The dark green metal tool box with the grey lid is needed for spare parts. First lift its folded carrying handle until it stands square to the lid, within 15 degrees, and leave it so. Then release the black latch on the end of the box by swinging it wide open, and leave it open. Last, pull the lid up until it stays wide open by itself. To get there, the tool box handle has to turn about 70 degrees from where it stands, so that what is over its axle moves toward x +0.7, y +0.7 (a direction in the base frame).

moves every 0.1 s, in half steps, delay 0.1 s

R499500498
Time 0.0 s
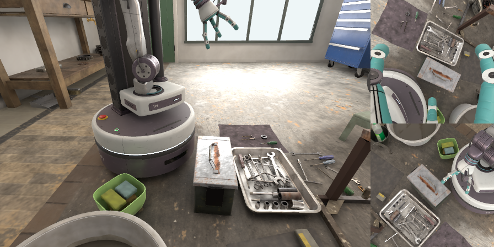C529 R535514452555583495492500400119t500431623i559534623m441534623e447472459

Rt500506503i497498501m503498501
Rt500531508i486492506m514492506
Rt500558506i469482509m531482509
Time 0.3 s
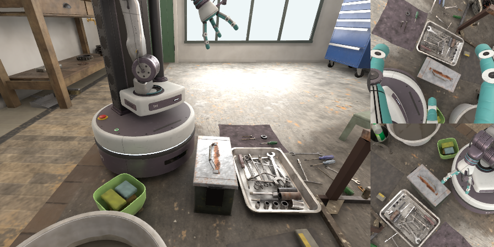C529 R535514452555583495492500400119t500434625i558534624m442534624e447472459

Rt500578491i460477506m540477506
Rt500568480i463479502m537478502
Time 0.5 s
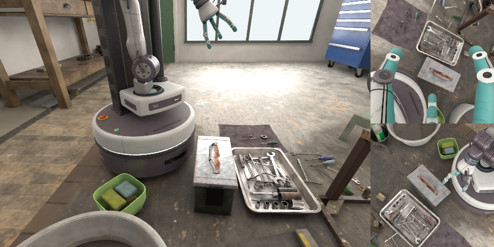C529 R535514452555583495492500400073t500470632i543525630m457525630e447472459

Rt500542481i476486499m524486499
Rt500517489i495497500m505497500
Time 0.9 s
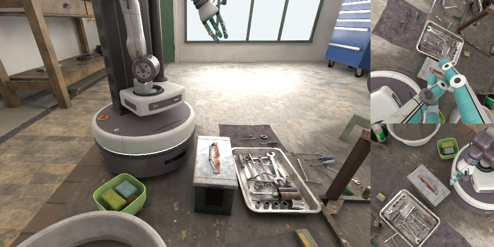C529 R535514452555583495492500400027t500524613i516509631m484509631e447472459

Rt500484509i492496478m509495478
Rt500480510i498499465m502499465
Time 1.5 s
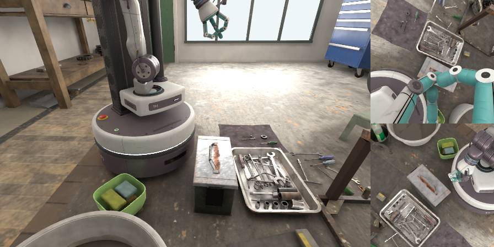C529 R535514452555583495492500400009t500506621i512507594m488507594e447472459

Rt500495502i501501498m499501498
R500500497498498501500
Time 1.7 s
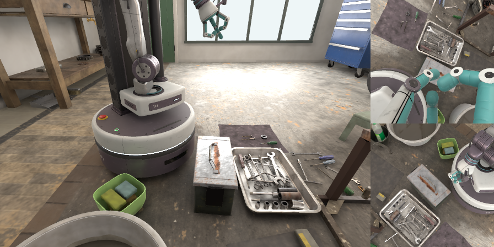C529 R535514452555583495492500400009t500503622i513508593m487508593e447472459

R499502493496496501500
R500512484491490502500
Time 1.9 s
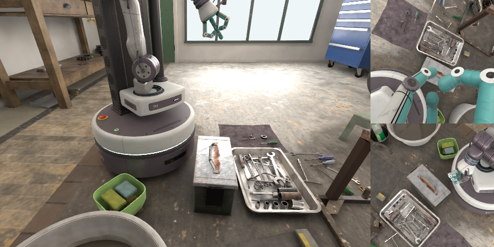C529 R535514452555584495493499400008t500501623i513508592m486508591e447472459

R500524472484484503500
R503544456478478508500
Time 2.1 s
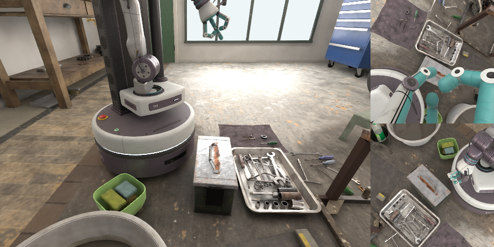C529 R535516451554584494496495400008t500500623i514508591m486508591e447472460

R505562441475476511500
R505578431473478512500
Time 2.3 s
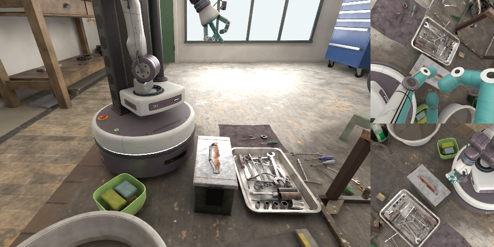C529 R535521446552585492505487401008t500500623i514508591m486508591e450472460

R503586425475478513500
R500590425476480512500
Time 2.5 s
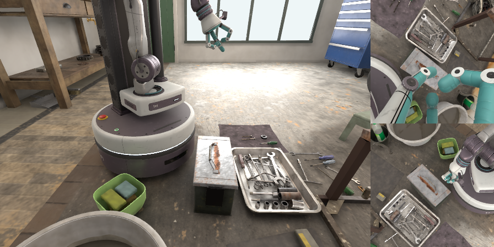C529 R536529440550586488513479403008t500500623i514508591m486508591e454471459

R497592424479480512500
R491594427479482512500
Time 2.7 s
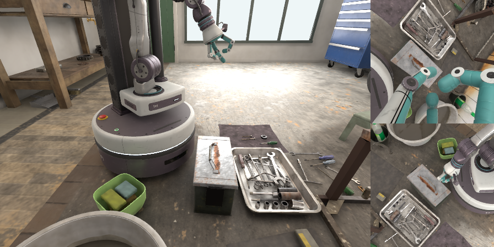C529 R536538433547587485521472406008t500500623i514508591m486508591e459471458

R488596427479480512500
R484596430481480511500
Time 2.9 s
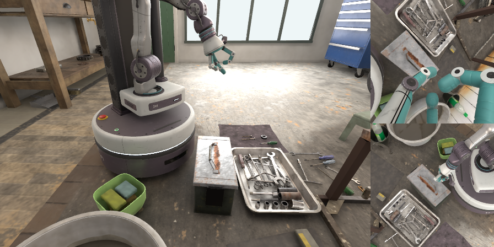C529 R535547426544588482529467410008t500500623i514508591m486508591e465472455

R481598433481480511500
R477598435481480511500
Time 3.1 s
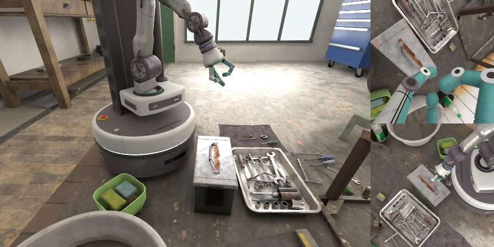C529 R534557420542588479536462415008t500500623i514508591m486508591e471473452

R473598436481480511500
R470598439481478511500
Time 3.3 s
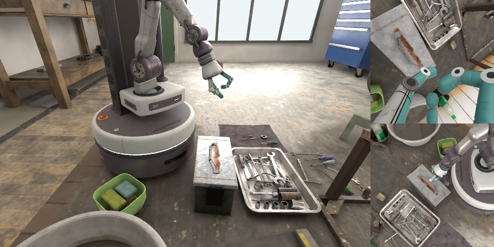C529 R532567414540589476544459420008t500500623i514508591m486508591e477475446

R467600442479478512500
R462600445479476512500
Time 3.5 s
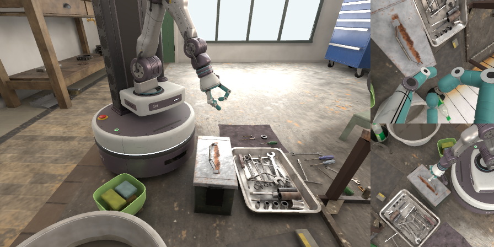C529 R529577409538588473552456427008t500500623i514508591m486508591e484479440

R459598451477474514500
R459592456477472514500
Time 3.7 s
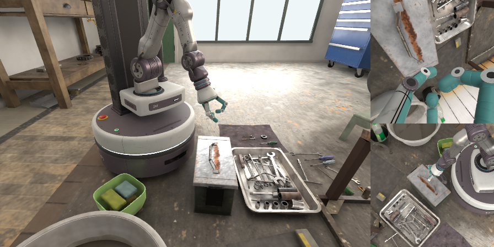C529 R526587404537588470560453435008t500500623i514508591m486508591e490484432

R462584464477470514500
R468568472480472514500
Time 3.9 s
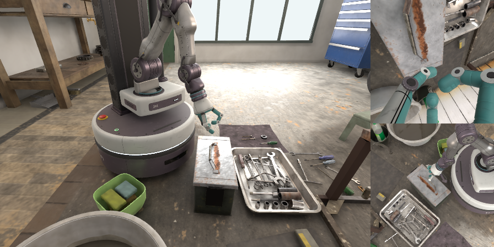C529 R522596400536587467568452445008t500500623i514508591m486508591e495491424

R476550481483474511500
R485532489488478510500
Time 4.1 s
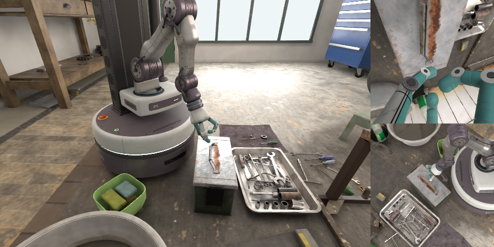C529 R519602398535587465575452455008t500500623i514508591m486508591e497496420

R491518495492484506500
R495508497495492504500
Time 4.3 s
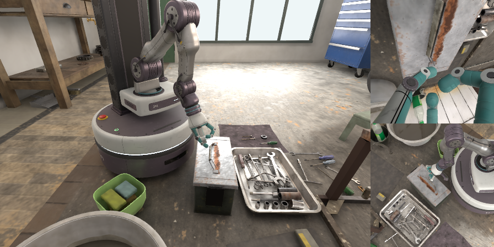C529 R518605397535587464580453463008t500500623i514508591m486508591e498498418

hold
hold
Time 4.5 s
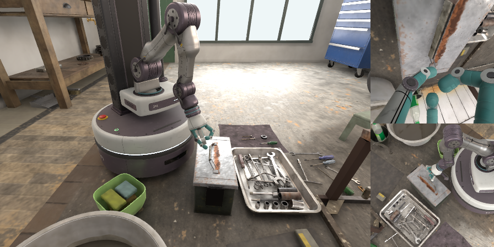C529 R518606397535587464581453465008t500500623i514508591m486508591e498499417

R500498500500500500500
hold
R500502500
R500510500
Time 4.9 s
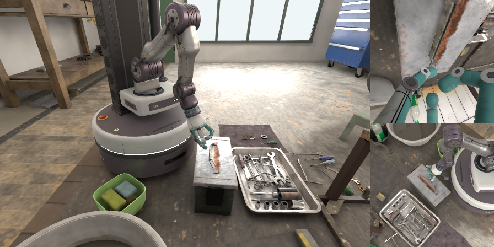C529 R518605397535587464581453465008t500500623i514508591m486508591e498499417

R499522498
R498540501
